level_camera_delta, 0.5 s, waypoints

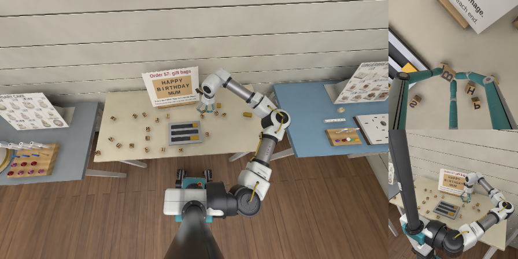R 80 845 470, -1 100 5, 92 -1 40, 23, tips 0 -33 200, 8 6 200, -9 6 200. Base. Camera 917, 0 93 36, 100 0 0

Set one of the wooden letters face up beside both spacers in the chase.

R444508400499387494485t500506499i497495498m503495499
